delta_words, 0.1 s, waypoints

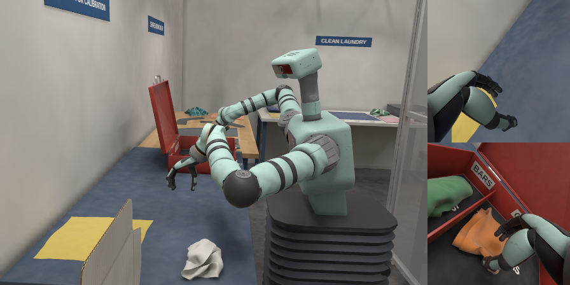R -22 467 1826, 0 100 0, -100 0 3, 41, tips 12 12 104, 18 66 105, 3 66 105. L -85 431 1193, 1 100 0, 98 -1 -17, 50, tips 13 -8 105, 18 -70 105, 3 -71 105. Base. Camera 528, 1 23 97, 100 -4 0

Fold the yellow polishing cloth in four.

R right 3 up 12 tipaway 0 open 1t500500500i500500500m500499500 L right 0 tipaway 0 close 1t500500500m500500500 B500501500
